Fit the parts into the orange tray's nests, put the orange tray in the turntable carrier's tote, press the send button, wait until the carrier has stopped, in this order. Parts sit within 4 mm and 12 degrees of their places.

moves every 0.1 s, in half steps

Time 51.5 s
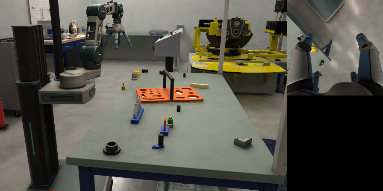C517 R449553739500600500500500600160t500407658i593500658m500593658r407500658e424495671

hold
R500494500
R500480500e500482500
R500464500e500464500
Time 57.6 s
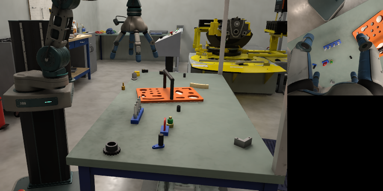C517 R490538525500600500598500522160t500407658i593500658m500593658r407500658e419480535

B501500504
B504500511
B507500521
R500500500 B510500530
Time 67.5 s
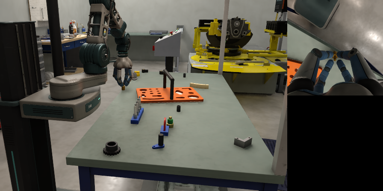C517 R468596625500600500535500594021t500480658i520500658m500520657r480500658e449481576

R500486500
R500470500
R500454500
R498446499
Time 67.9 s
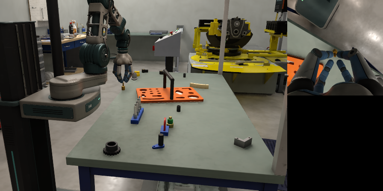C517 R468589625500600500535500594021t500480658i520500658m500520657r480500658e448480573

R500438500
R500436500
R500448500
R500466500
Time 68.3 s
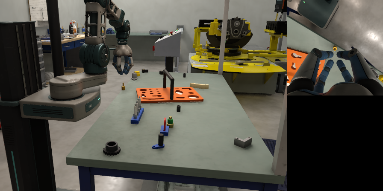C517 R468577625500600500535500594021t500480658i520500658m500520657r480500658e445478566

R500484500
R500494500
hold
hold
hold
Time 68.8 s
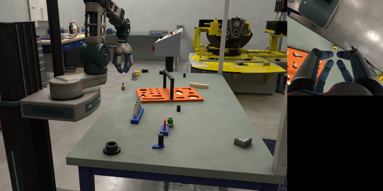C517 R468576625500600500535500594021t500480658i520500658m500520657r480500658e445478565

R500514500
R500532500501496498500
R498552499500494500500
R498564499500494500500
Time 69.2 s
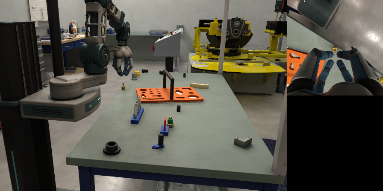C517 R468582625500600500533500594021t500480658i520500658m500520657r480500658e446478568

R500564497
R501556498
R501542498
R500530500
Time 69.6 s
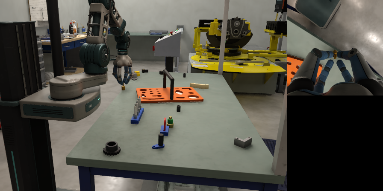C517 R468593625500600500532500595021t500480658i520500658m500520657r480500658e449480575

R500516500
hold
hold
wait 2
Rt500505500i494500500m500496501r506500500
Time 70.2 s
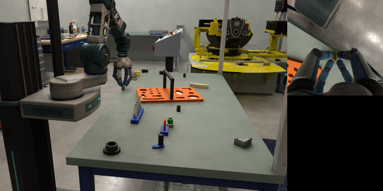C517 R468596625500600500532500595021t500480658i520500658m500520657r480500658e450481576

hold
Rt500505500m500496500
Rt500506500i494500500m500494500r506500500
Rt500505500i494500500m500494500r506500500
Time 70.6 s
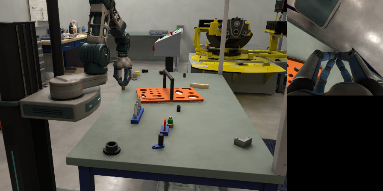C517 R468596625500600500532500595011t500486658i514500658m500516658r486500658e450481576

Rt500506500i494500500r506500500
Rt500501499i499500499m500494499r501500499
Rm500495499
Rt500507496i489500494m500490495r512500494
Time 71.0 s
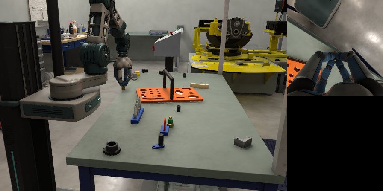C517 R468596625500600500532500595005t500487658i513500658m500512659r487500658e449481576

Rt500514493i480500489m500483490r520500489
Rt500518491i474500485m500477485r526500485
Rt500516491
hold
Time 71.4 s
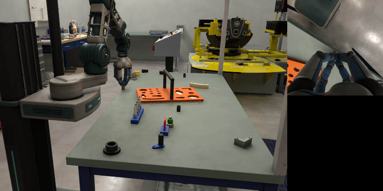C517 R468596625500600500532500595002t500489657i510500658m500510658r490500658e450481576

hold
Rt500508496i487500493m500488493r513500493
Rt500500501i500500499m500501500r500500499
Rt500498500i502500500m500502500r498500500
Rt500496500i504500500m500504500r496500500
Rt500491499i509500499m500509499r491500499
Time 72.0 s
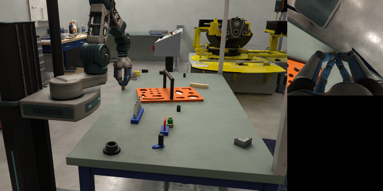C517 R468596625500600500532500595006t500487658i513500658m500513658r487500658e449481576

Rt500490499i509500499r491500499
Rt500495499i506500499m500506499r494500499
Rt500499500i502500500m500502500r498500500
hold
hold
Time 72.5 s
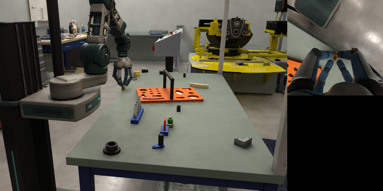C517 R468596625500600500532500595022t500480657i521500657m500520658r480500658e449481576

hold
hold
R500486500
R500470500
R500456500
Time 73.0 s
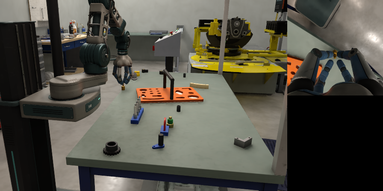C517 R468592625500600500532500595022t500480657i521500657m500520658r480500658e449480574

R498446499
R500438500
R500436500
R500448500
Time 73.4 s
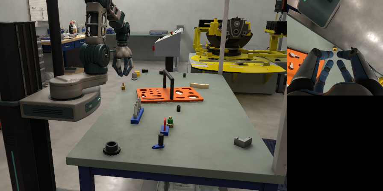C517 R468579625500600500532500595022t500480657i521500657m500520658r480500658e446478567

R500466500
R500484500
hold
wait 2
R500498500
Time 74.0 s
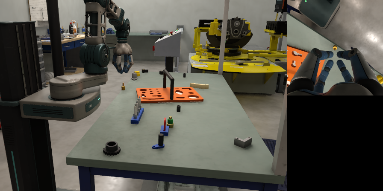C517 R468576625500600500532500595022t500480657i521500657m500520658r480500658e445478565

hold
hold
hold
R500516500500498500500
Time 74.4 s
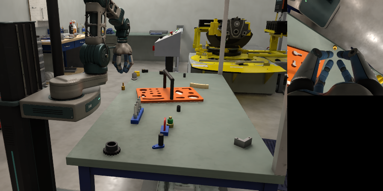C517 R468576625500600500532500595022t500480657i521500657m500520658r480500658e445478564

R500532500
R500552500500498500500
R500562500500498500500
R500562497
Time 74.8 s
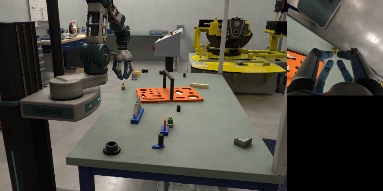C517 R468585625500600500530500595022t500480657i521500657m500520658r480500658e447479570

R500556497
R498544499
R500530500
R500516500
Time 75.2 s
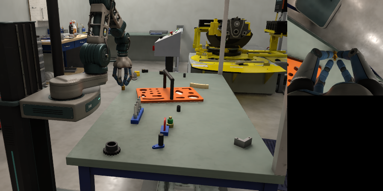C517 R468595625500600500530500595022t500480657i521500657m500520658r480500658e450481576

hold
hold
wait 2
Rt500505500i495500500m500495500r505500500
hold
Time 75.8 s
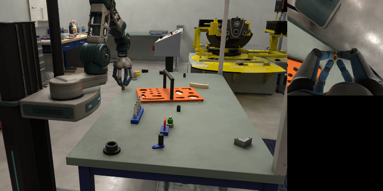C517 R468596625500600500530500595018t500482658i519500658m500519658r481500658e450481576

Rt500505500i495500500m500495500r505500500
Rt500505500i495500500m500495500r505500500
Rt500505500i495500500m500495500r505500500
Rt500505500i495500500m500495500r505500500
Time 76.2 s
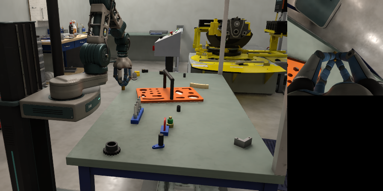C517 R468596625500600500530500595006t500488658i513500658m500513658r487500658e450481576

Rt500505500i495500500m500495500r506500500
Rt500500499i494500499m500499499r501500499
Rt500504498i494500497m500494497r506500497
Rt500510494i486500491m500485491r515500491
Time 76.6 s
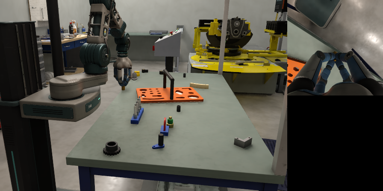C517 R468596625500600500530500595005t500488658i511500658m500512658r488500658e450481576

Rt500515492i481500487m500479487r521500487
Rt500511494i485500490m500483490r517500490
Ri485500491
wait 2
Rt500505497i492500496m500492496r509500496
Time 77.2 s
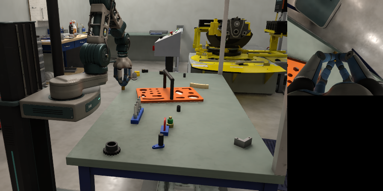C517 R468596625500600500530500595002t500490657i510500657m500511657r489500657e450481576

Rt500501500i500500499m500499500r501500500
Rt500498500i502500500m500502500r498500500
Rt500496500i504500500m500504500r496500500
Rt500491499i508500500m500508499r492500499
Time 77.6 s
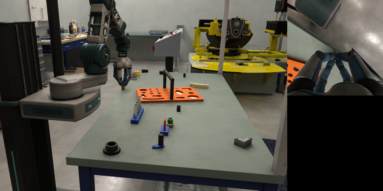C517 R468596625500600500530500595007t500487658i513500657m500513658r486500658e450481576

Rt500491499i508500500m500508499r492500499
Rt500494500i505500500m500505500r495500500
Rt500499500r498500500
hold
Rt500501500
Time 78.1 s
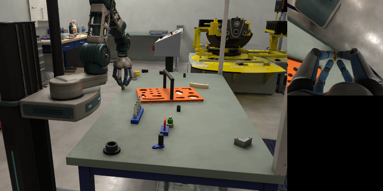C517 R468596625500600500530500595021t500480657i520500657m500520658r480500658e450481576

hold
hold
R500486500
R500470500
R500454500e483490474
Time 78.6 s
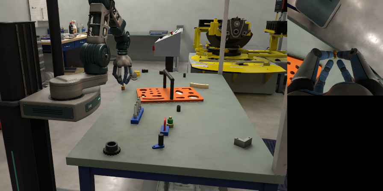C517 R468592625500600500530500595021t500480657i520500657m500520658r480500658e449480574

R500446500
R499438502
R500436500
R501448498
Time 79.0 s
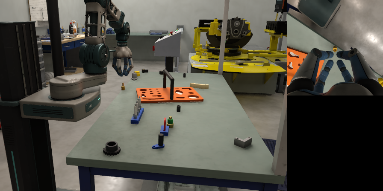C517 R468579625500600500530500595021t500480657i520500657m500520658r480500658e445478567

R501466498
R500482500
R500494500
hold
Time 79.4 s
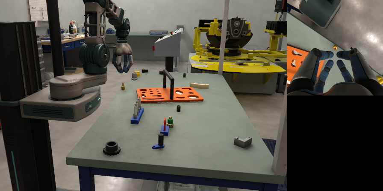C517 R468576625500600500530500595021t500480657i520500657m500520658r480500658e445478565

hold
hold
R500514500500498500500
R500532500500496500500
R498552499500496500500
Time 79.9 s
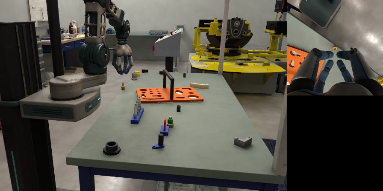C517 R468579625500600500529500596021t500480657i520500657m500520658r480500658e445478566

R497562500
R498562499500498500500
R500554500
R500544500
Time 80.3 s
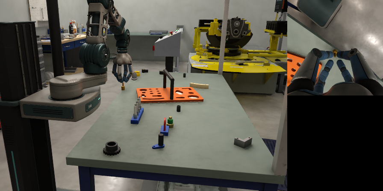C517 R468591625500600499527501596021t500480657i520500657m500520658r480500658e448480573

R500532500
R500516500
hold
hold
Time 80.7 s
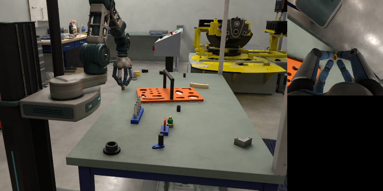C517 R468596625500600500527500596021t500480657i520500657m500520658r480500658e449481576

hold
hold
Rt500504500i496500500m500495500r505500500
hold
Rt500504500i496500500m500495500r505500500
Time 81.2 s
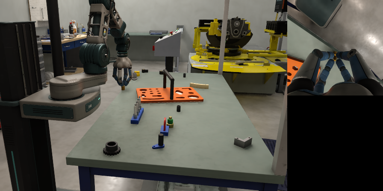C517 R468596625500600500527500596014t500483657i517500657m500517658r483500658e449481576

Rt500504500i495500500m500494500r505500500
Rt500504500i495500500m500495500r505500500
Rt500504500m500494500r505500500
Rt500504500i495500500m500494500r505500500
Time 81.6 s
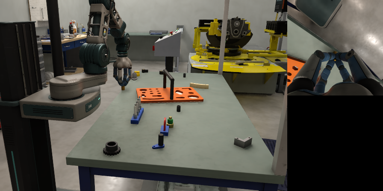C517 R468596625500600500527500596006t500487657i513500658m500512658r487500658e449481576

Rt500499500i495500500m500499499r501500499
Rt500503499i496500498m500494497r506500497
Rt500508495i488500492m500486491r514500492
Rt500511494i484500490m500482490r518500490
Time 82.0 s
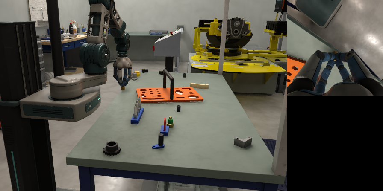C517 R468596625500600500527500596003t500488657i511500657m500510658r489500658e449481576

hold
hold
hold
R500482500
R500462500
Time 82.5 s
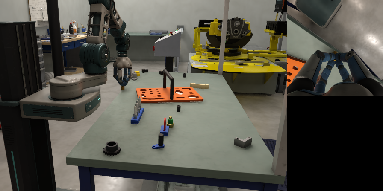C517 R468594625500600500527500596002t500488657i511500657m500510657r489500658e449480575

R501438498
R506426492500502500500
R526438477500510500500t500511494i483500490m500482489r519500489
R549462460500518500500t500512493i481500488m500480487r521500487
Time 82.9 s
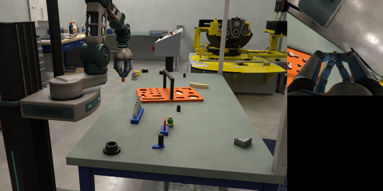C517 R469582624500600500528500596002t500488657i511500657m500510657r489500658e446478566

R570478443500524500500t500514492i479500487m500478486r523500486
R580482433500528500500t500511494i482500489m500481489r519500488
R584482428500530500500t500509495i486500491m500485491r516500490
R584484428499530502500
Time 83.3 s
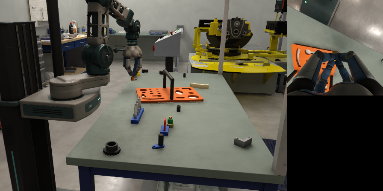C517 R485577610500600501548499588002t500489657i511500657m500510657r489500657e450478557

R576494435498528499500r516500491
R563508448498524499500
R540534465500514500500
R521554483500508500500
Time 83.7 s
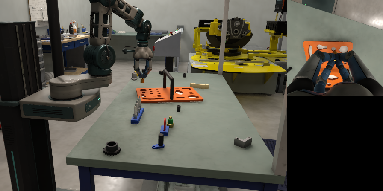C517 R498579599500600501561500579002t500488657i511500657m500510657r489500657e455478554

R508554493t500510494i484499491m500484490r517499490
R501540498t500512494i482499490m500481489r519499489
R500520500t500513493i480499488m500479487r521499487
Ri479499487r522499486
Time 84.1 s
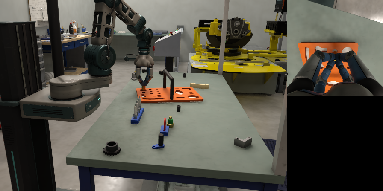C517 R499588598500600500563500578002t500489656i510500657m500510657r489500657e459479557

Rt500511494i483499490m500482489r519499489
Rt500509495i486499492m500485491r516499491
R498500499i486499492r516499491
Ri486499492r516499491
Ri486499492r516499491
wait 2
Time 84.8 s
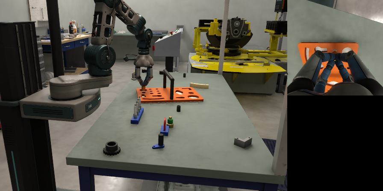C517 R499588598500600500562500578002t500488657i511500657m500510657r489500657e459479557

R501510498501502498500
R501522498500502497500
R501520498
R500512500t500510495i485499491m499484491r517499490
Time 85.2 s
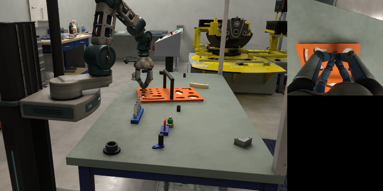C517 R500591598501600500563499578002t500488657i511500657m500510657r489500657e460479559

R500506500i486499492m499485492r516499491
R500506500i486499492m499485492r516499491
R500512500i486499492r516499491
R498516499i486499492m499485491r516499491
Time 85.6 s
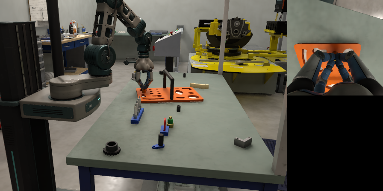C517 R500593598501600500563499578002t500488657i511500657m500510657r489500657e461480560

Ri486499492m499485491r516499491
R500502500i486499492m499485491r516499491
R500500500i486499492m499485491r516499491
Ri486499492m499485492r516499491
Ri486499492m499485492r516499491
Ri486499492m499485492r516499491
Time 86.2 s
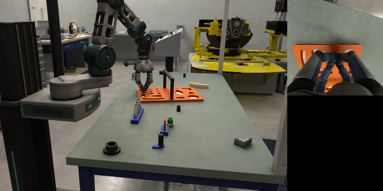C517 R499594598501600500563499578002t500488657i511500657m500510658r489500657e462480560

Ri486499492m499485491r516499491
Rt500505498i493499496m500492496r508499496
Rt500501500i500500499m500500499r500500499
Rt500498500i502500500m500502500r498500500
Rt500496500i504500500m500504500r496500500
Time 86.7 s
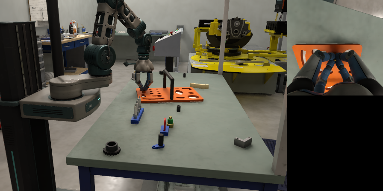C517 R499594598501600500563499578006t500487657i513500657m500512658r487500658e462480560

Rt500492500i508500500m500510500r492500500
Rt500491500i508500500r492500500
Rt500495500i506500500m500507500r494500500
Rm500502500r498500500
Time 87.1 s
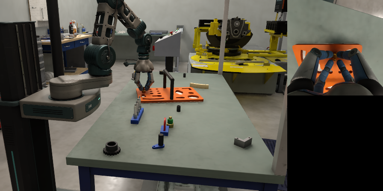C517 R499594598501600500563499578023t500479657i521500657m500521658r479500658e462480560

hold
hold
R500480500t500496501i505500501m500505500r495500500
R500460500
R500444500t500496500
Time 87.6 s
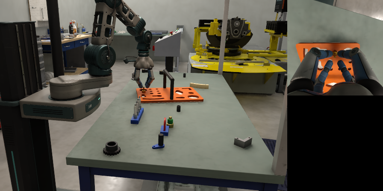C517 R499589598501600500563499578029t500476658i524500658m500524658r476500658e460479558

R500440497i502500500
R502448491
R504464478500498500500
R508482448499494502500
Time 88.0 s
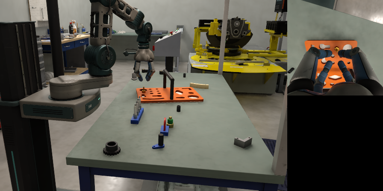C517 R500579595502600500562499578032t500475657i526500658m500526658r475500658e455478552

R512494416500492503500e484496452
R516498395500490503500
R518498390499490502500
R516498388499488502500
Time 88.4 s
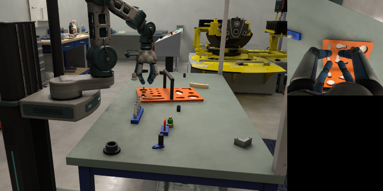C517 R503579573500600501556499583032t500474657i526500658m500526658r475500658e451477541

R517498387499488502500
R517498387499490502500
R516498388498490503500
R516498388499488502500
